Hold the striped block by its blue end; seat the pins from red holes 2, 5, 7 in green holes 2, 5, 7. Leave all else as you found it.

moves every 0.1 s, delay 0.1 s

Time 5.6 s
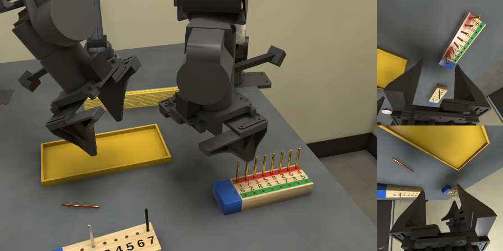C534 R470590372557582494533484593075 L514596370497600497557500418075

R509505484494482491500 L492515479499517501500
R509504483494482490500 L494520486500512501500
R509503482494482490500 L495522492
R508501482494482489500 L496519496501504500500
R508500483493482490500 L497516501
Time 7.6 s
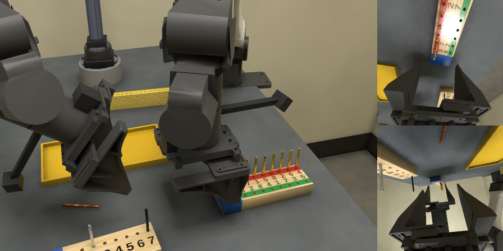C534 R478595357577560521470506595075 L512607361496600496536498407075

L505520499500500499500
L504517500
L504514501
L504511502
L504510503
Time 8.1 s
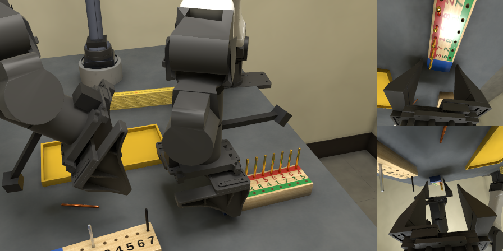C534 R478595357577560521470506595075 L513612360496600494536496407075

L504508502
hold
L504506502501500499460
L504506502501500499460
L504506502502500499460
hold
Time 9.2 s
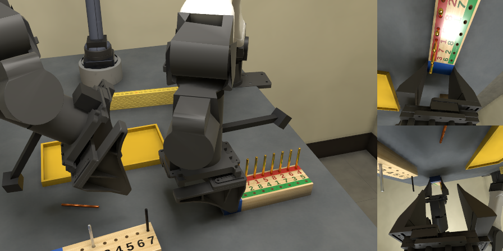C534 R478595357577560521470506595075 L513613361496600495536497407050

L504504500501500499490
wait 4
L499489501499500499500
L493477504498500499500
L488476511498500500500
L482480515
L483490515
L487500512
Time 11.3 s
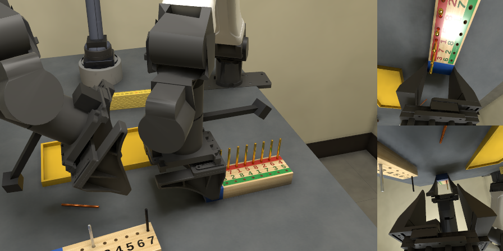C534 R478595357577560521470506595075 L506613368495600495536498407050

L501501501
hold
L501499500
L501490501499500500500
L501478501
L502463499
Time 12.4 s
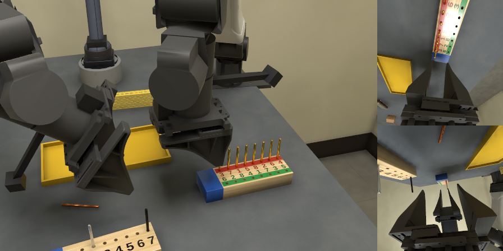C534 R480596359576561522469505595075 L509597369490599495536498407023

R548507515 L528481511491501518500
R547509514500500500500 L527486513492501518500
R539511511 L526488516493501518500
R532512509 L525488516493501519500
R523513507 L526486516492501519500
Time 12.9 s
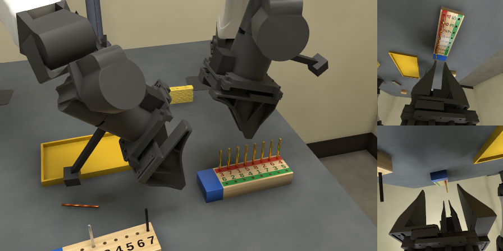C534 R497598365576561522469504595075 L520589373467593485536497407018

R517512506 L526485514491501518500
R512511504 L525489513493501516500
R509508502 L521497513495500515500
R507506500 L516503512498500512500
L510509509499500509500
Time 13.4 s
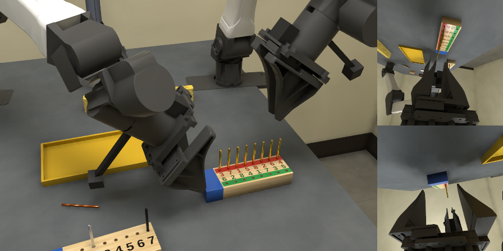C534 R505602368576561522469504595075 L534584379442577475535496407018

L506512505500500506500
L503511501
L502508499
hold
hold
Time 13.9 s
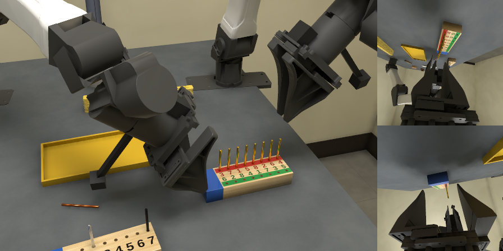C534 R505602368576561522469504595075 L537587381436573474535497406018

hold
R506512502
R509519504501501501500
R511524505
R510525505501501501500
R508522504
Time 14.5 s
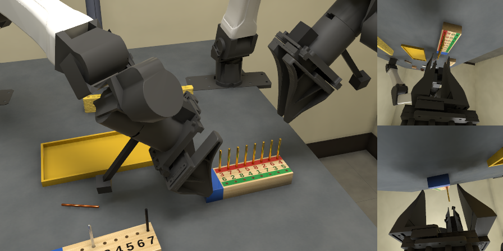C534 R507604368577560522469504595075 L537587381436573474535497406018

R505519503
R503515502501500501500
R503512502500500501500
R503510502
R503509501500500501460
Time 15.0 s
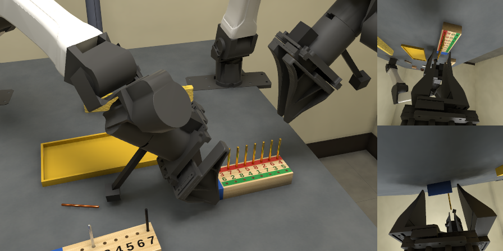C534 R510608369577560521470505595075 L537587381436573474535497406018

R502508501501500501460
R503506501500500500460
R503504501500500500490
R502505501500500500490
R502505501500500500490
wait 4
L491505498
L483507496499501501500
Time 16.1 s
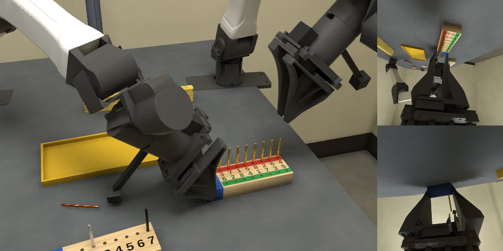C534 R510609369577560522470505595050 L537587381436573474535497406018

L477512495
L475513495499501501500
L479517496
R500508501501501501500 L486519497500500502500
R488523502502502508500 L492516499
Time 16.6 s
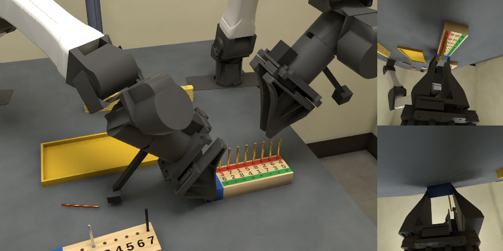C534 R510609369577560522470505595050 L530593379436572475534498406018

R474540504504504515500 L495511500
R464556508506505522500 L496510501
R455568512508506527500 L496508501
R453570512508506528500 L496507501
hold
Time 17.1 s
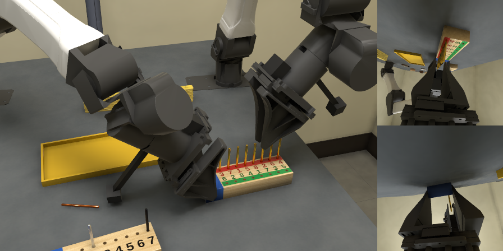C534 R509610369576561521470504595050 L528598379436572474535497406018

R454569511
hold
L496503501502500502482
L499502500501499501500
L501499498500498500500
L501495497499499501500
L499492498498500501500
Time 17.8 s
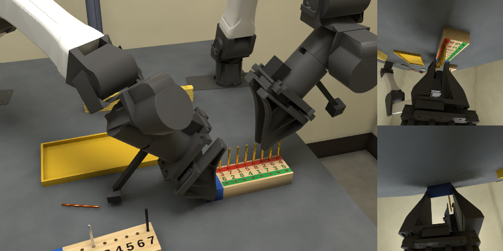C534 R509611369576561521470504595050 L529599378436572474536498407014

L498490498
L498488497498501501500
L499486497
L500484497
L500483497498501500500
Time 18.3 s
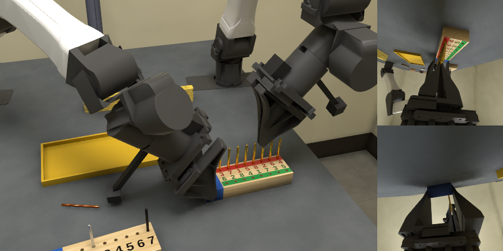C534 R509611369576561521470504595050 L528598378435572474535498406002

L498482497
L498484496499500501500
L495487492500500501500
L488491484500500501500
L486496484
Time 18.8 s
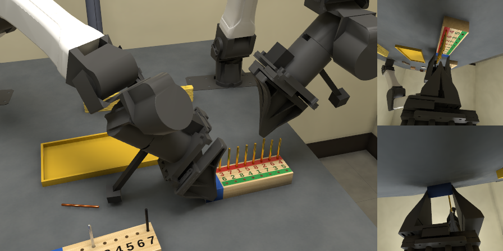C534 R509611369576561521470504595050 L528592377435572475535498406000

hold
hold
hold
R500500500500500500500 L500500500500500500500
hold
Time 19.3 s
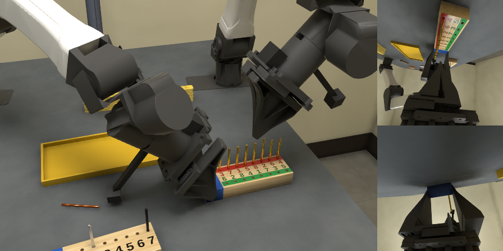C534 R510610369576561521470504595050 L525591374435572475534498406000

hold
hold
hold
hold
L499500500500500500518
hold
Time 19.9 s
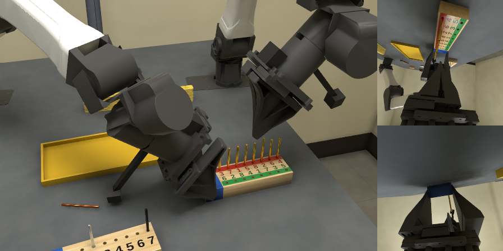C534 R510609369577560522470504595050 L525591374435572475534498406000

hold
hold
L500500501
L506499506500499499500
L511500511
L513505513500499498500
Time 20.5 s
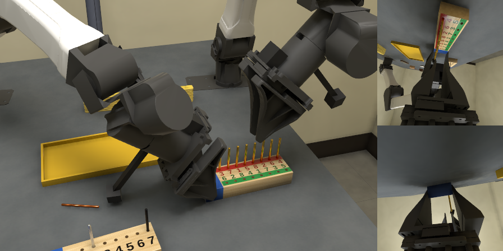C534 R510609369577560522470505595050 L525591374435572474535498406018

L512511511
L508515508
L505514504500500499500
L503511502
L502509502
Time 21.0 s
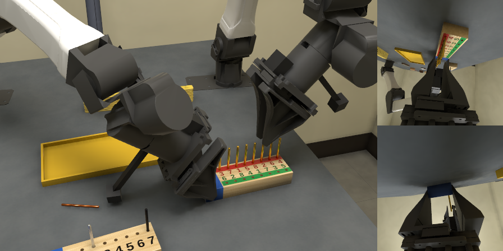C534 R510609369577560522470505595050 L529596378436572474535498406018

hold
hold
hold
L500502502500501500482
L498500502
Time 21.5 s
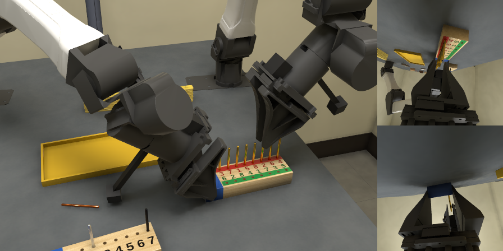C534 R510609369577560522470505595050 L529598378436572474535498406018

L498497500499501501500
L499494499
L497491498498501501500
L498488497498501501500
L499487498
L500485498498501500500
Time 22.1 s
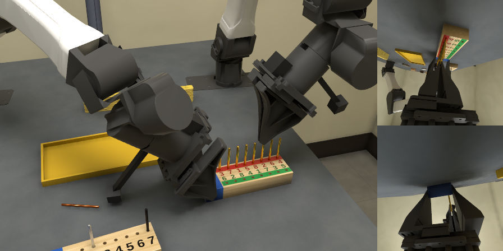C534 R510609369577560522470505595050 L528597379435572475534498406002

L497482498
L496481496499499501500
L491487488
L486495479
L478500475498501501500
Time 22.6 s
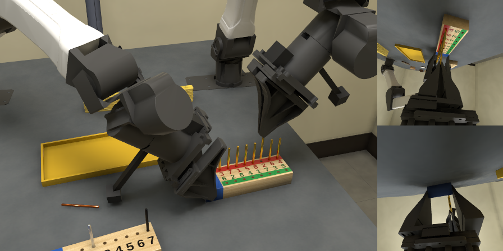C534 R510609369577560522470505595050 L527592376435572475535498406002

L474503476
L476504480
L482504484500500500500
L488503488
L492501491
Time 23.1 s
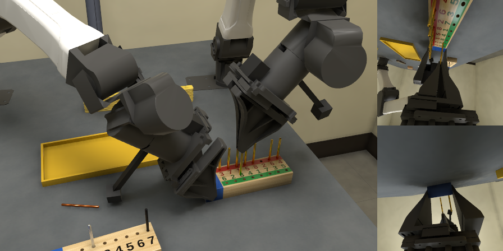C534 R510609369577560522470505595050 L517593368435571475534498406002

L495501492
L496501493
hold
hold
hold
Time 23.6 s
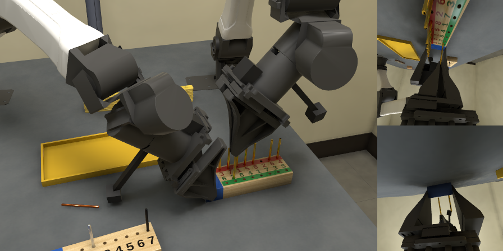C534 R510609369577560522470505595050 L515593367434571475534498406002

L504497495498499499500
L507494495496499498500
L506493495
L506493496496500498500
hold
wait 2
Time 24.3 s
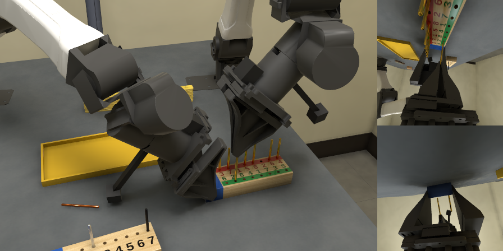C534 R510609369577560522470505595050 L516593366435571473534496406002

L503499498499500499500
L502505499500501499500
L502508499502501499500
L502512500503500499500
L502517502505498498500
L502520504506497497500
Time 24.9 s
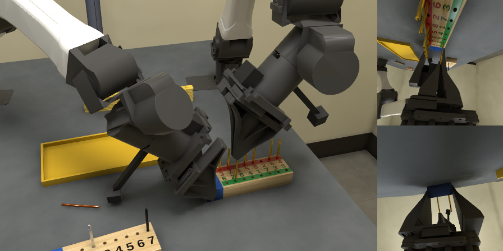C534 R510609369577560522470505595050 L516595366435571475533497406002

L503525506507496497500
L505527509508497497500
L508530513510497495500
L508535517512497494500
L509537519512499494500
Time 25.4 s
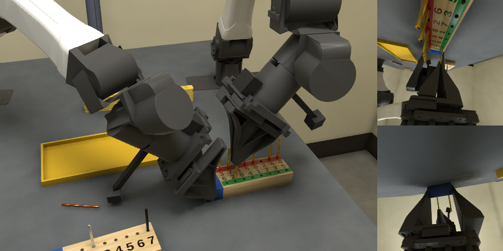C534 R510609369577560521470505595050 L516598366436572474537499407002

L507534518510501494500
L502517510505502498500
L499500500500500501500
L497497499499500501500
L499498498499500501500
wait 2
L504516508506498497500
L509532517512496494500
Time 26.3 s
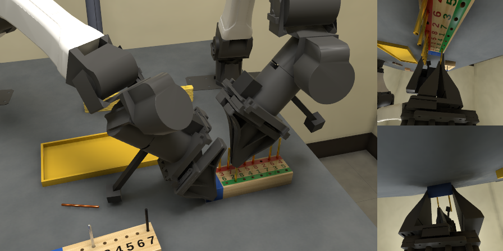C534 R510609369577560522470505595050 L516598366436572474536498407002

L511539523514497492500
L509538525514500493500
L505523515508500496500
L499506505503501499500
L498503503502500500500
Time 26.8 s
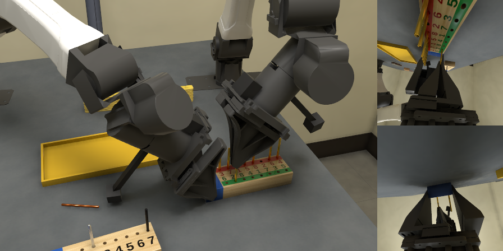C534 R510609369577560521470505595050 L516599366436572473537498407002

hold
hold
L499502501501500500500
L499500500500500500516
L498500499
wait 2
L499498499
L500489499499500500500
L502480499
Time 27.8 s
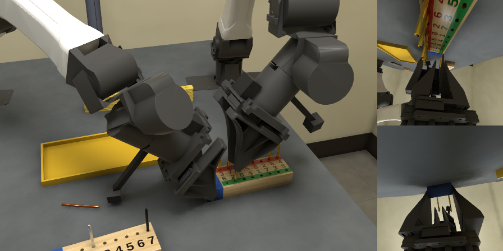C534 R510609369577560521470505595050 L516599366436572473537498407018

L506476503499500497500
L511478509499500494500
L515487519500501492500
L515496526501501491500
L512506523501501493500
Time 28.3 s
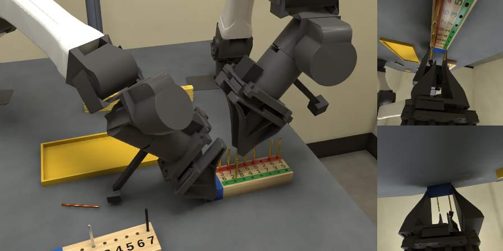C534 R510609369577560521470505595050 L518593369438575475537499407018

L508514516501501495500
L505518507501501497500
L503518503501500498500
L503514501501500499500
L503511501
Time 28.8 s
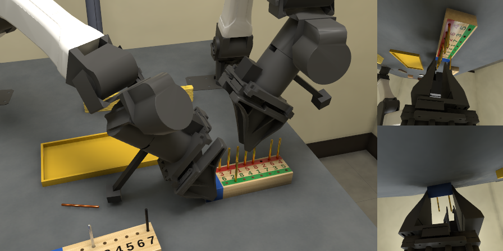C534 R510609369577560521470505595050 L521598376444580477535497406018

hold
hold
L502507502
hold
L502506502502500500482
L500504502
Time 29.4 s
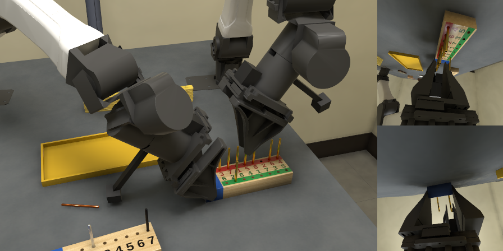C534 R510609369577560521470505595050 L521599375444580477535497406018

L498500502
L498495498499501500500
L499491495498501501500
L499488495
L498486495498502501500
L499484495
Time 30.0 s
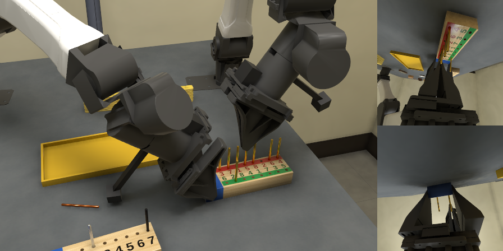C534 R510609369577560522470504595050 L521598376444580479534499406002

L498481494
L497477494496501501500
L498475494
L502478491496499502500
L506482488497497503500
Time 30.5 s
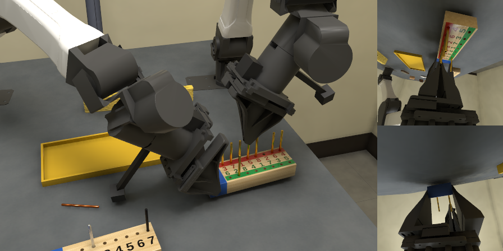C534 R511608370579557524468504595050 L522596377445582481533500405002

L517485486
L530487484494497503500
L539490485
L546492487
L546494488495495495500
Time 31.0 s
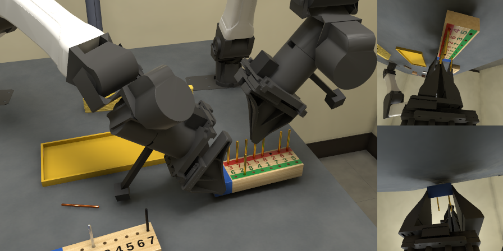C534 R513606369581555522471505596050 L526594375439577482531503405002

L544495488
L541497489495493491500
hold
L538498490
hold
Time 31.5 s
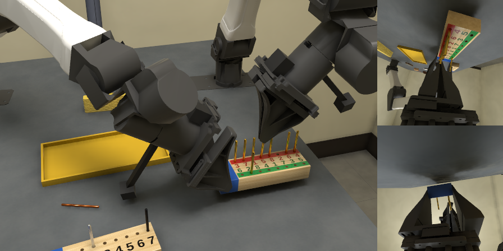C534 R515604368582553520472508596050 L529594375436575482530503405003

hold
L537498490
L534499491496494490500
L517506496499497494500
L500512501502500499500
L497516501503500499500
L502516499
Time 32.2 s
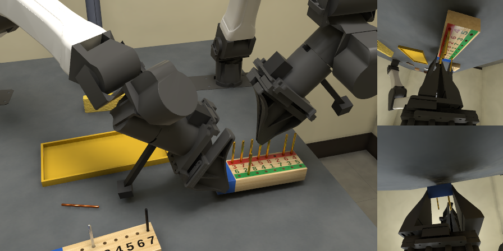C534 R514605369581555521472505596050 L527596376434573484528505404002

L506515498
L509515499503498496500
L511513499503498495500
L513510498502498495500
L514508498
L514506498501497496516
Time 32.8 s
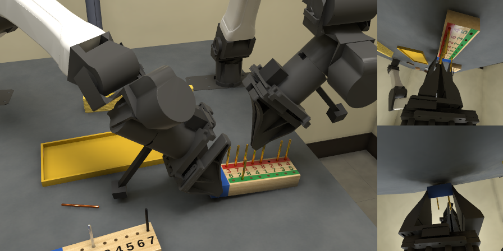C534 R512607369579557520473504596050 L526598375432572484528505404002

L514506497
hold
L509505498501499496500
hold
hold
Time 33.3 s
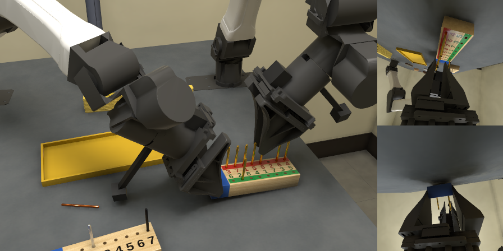C534 R512607368579558520471507595050 L528598375434573484529505404018

hold
L499502499498498497500
L494501501496498496500
L492500504496497495500
L493498503496498495500
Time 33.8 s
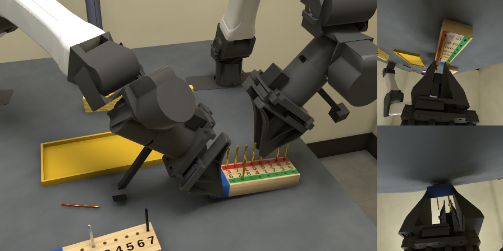C534 R512607368579558520471507595050 L527599375436574481531503405018

L494497502
L496498502497499497500
hold
hold
L500498500
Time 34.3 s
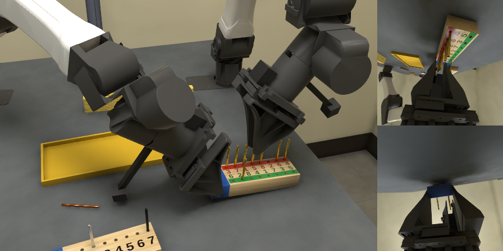C534 R512607368579558520471507595050 L525599376440576477533497406018

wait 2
L499497499499501499500
L499497498499502498500
L499496498
hold
L500496497499501499500
L500497497499501499482
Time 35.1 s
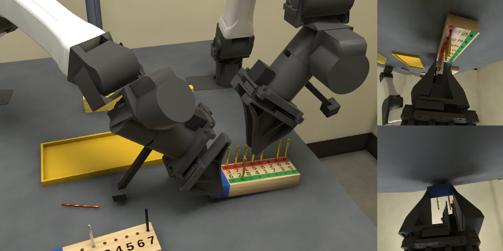C534 R512607368579558520471507595050 L524599376440577478532497405018

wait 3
L500497498
L500494497498501500500
L501491496498501501500
L500490496
L499489496
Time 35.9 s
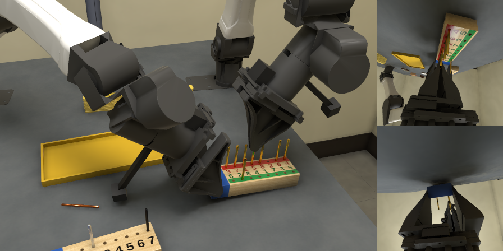C534 R512607368579558520470507595050 L525598376440576477532497405002

L499489496
L499489496
L498488496497501501500
L499486497
L501484497
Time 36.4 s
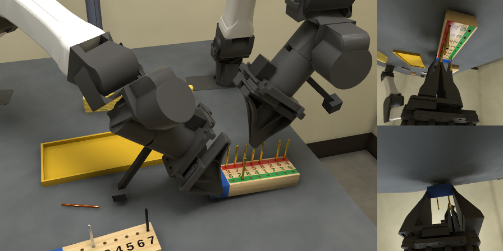C534 R512607368579558520470507595050 L524596376439577478531497405002

L501482497497500500500
L502480497497499501500
L504480497498497501500
L511488493
L519497490
